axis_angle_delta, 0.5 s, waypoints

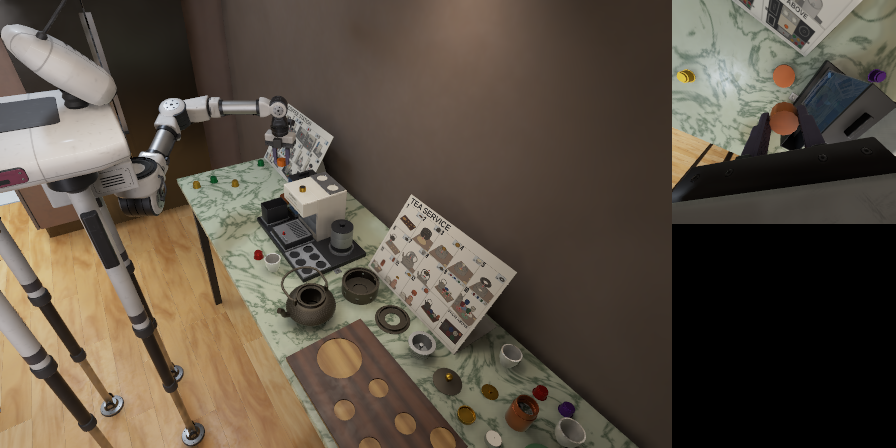R 773 138 209, 1 0 -100, 72 -70 0, 37. Base. Camera 193 -1096 964, 45 64 -62, 84 -54 4

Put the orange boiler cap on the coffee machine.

position: -2.7 -17.7 6.2; rotation: -0.01 0.02 1.00 26.5; gripper: 2.7
base: 0.0 0.0 0.0
